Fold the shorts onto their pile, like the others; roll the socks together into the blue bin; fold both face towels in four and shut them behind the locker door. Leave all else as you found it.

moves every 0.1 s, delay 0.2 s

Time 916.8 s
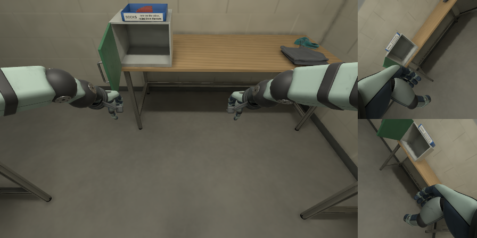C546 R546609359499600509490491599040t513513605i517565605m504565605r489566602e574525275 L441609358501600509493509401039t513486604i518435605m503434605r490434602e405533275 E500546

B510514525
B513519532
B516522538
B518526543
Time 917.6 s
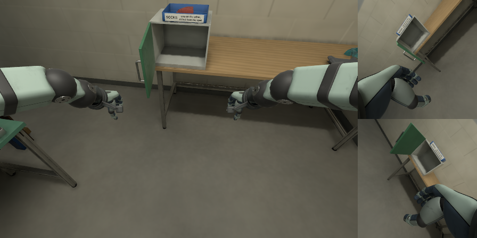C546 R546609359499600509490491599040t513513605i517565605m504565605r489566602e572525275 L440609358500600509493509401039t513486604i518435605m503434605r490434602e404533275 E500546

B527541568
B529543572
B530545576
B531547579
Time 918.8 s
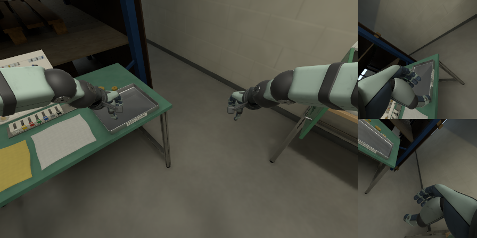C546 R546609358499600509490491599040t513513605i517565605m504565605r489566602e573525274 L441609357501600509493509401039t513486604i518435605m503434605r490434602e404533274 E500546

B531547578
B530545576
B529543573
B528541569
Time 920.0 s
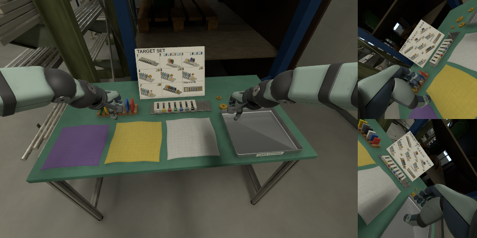C546 R546609358499600509490491599040t513513605i517565605m504565605r489566602e574525274 L441609357501600509493509401039t513486604i518435605m503434605r490434602e405533274 E500546

B508510518
B505506511
B502503505
hold
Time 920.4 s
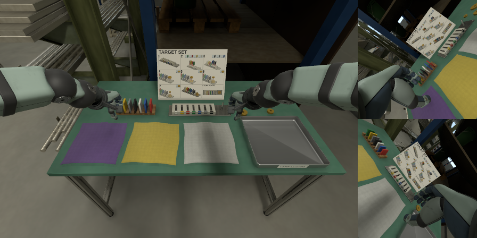C546 R546609358499600509490491599040t513513605i517565605m504565605r489566602e574525274 L441609357501600509493509401039t513486604i518435605m503434605r490434602e405533274 E500546

hold
hold
hold
hold
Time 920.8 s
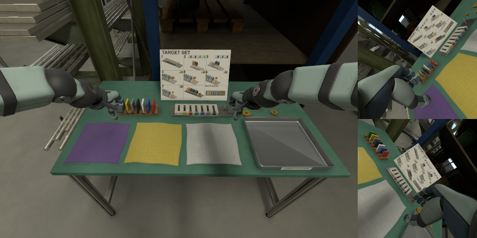C546 R546609359499600509490491599040t513513605i517565605m504565605r489566602e573525275 L441609358501600509493509401039t513486604i518435605m503434605r490434602e404533275 E500546

E506498
E524492
E552483
E584472
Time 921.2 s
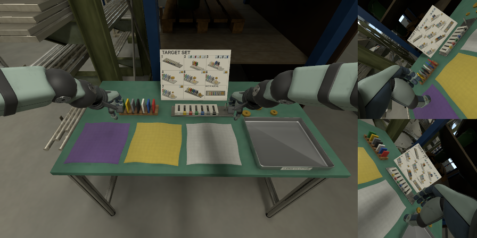C546 R546609358499600509490491599040t513513605i517565605m504565605r489566602e574525274 L441609358501600509492509401039t513486604i518435605m503434605r490434602e405533275 E500546

E614462
E637454
E652449
E658447
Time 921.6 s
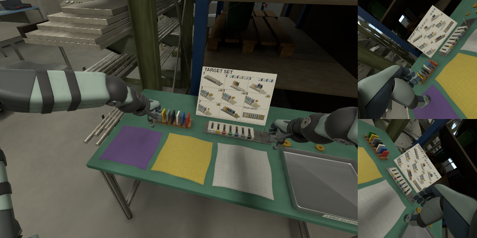C540 R584611336502600509521491597040t513513605i517565605m504565605r489566602e584527248 L483612367503600508463509408039t513486604i518435605m503434605r490434602e423535299 E518540

E656448
E645452
E625459
E597468
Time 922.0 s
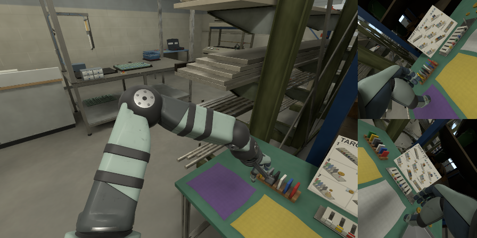C527 R634617257507600506577491564040t513513605i517565605m504565605r489566602e579533187 L574617344508600504414509451039t513486604i518435605m503434605r490434602e485541327 E556527

E564479
hold
hold
hold
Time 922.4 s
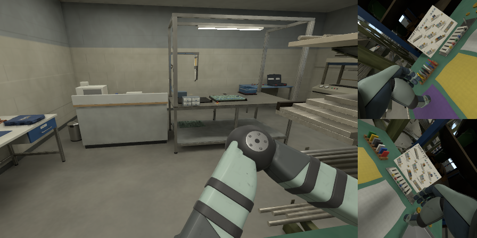C518 R633621191509600502597491522040t513513605i517565605m504565605r489566602e553537154 L619621295509600500401509495039t513486604i518435605m503434605r490434602e532545321 E583518

hold
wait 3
E496500
E484500
E466501
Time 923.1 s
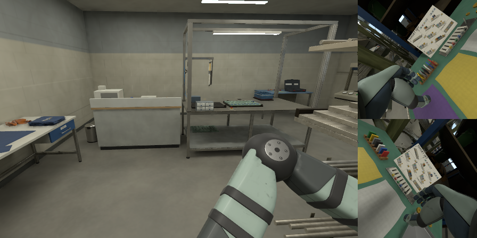C517 R631621184509600501598491517040t513513605i517565605m504565605r489566602e550537151 L623622289509600500400509500039t513486604i518435605m503434605r490434602e537545319 E586517

E443502
E420503
E398503
E379504
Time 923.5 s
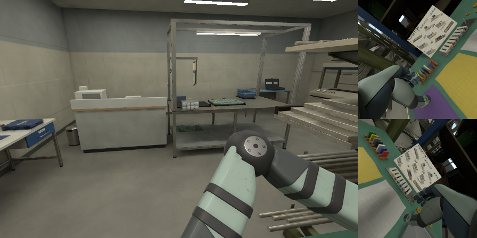C517 R635621201509600502595491529040t513513605i517565605m504565605r489566602e558537158 L614621304509600501401509488039t513486604i518435605m503434605r490434602e526545323 E579517

E361504
E346505
E333506
E324506
